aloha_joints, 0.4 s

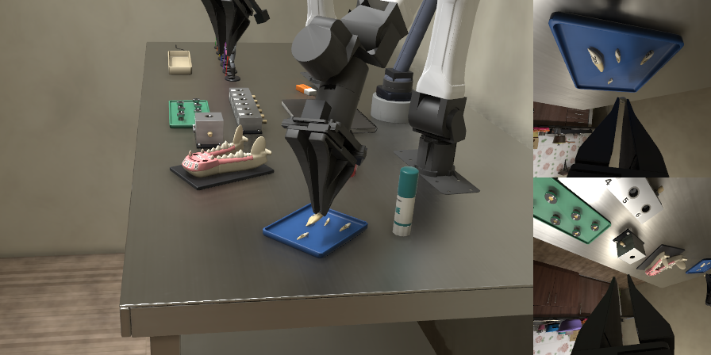R joints 42 14 85 47 84 -9, 374 3 153, 33 45 -83, -80 60 1, 15. L joints -30 -6 134 12 104 3, 337 501 47, 42 51 -75, -65 75 15, 9. Camera 616 1250 425, -24 -89 -39, -97 24 4
[-0.516, -0.100, 2.347, 0.210, 1.808, 0.056, 0.11, 0.739, 0.248, 1.487, 0.817, 1.460, -0.154, 0.20]

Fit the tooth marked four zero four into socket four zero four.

[-0.394, -0.092, 2.260, 0.349, 1.842, -0.092, 0.10, 0.866, 0.094, 1.685, 0.771, 1.614, 0.062, 0.19]
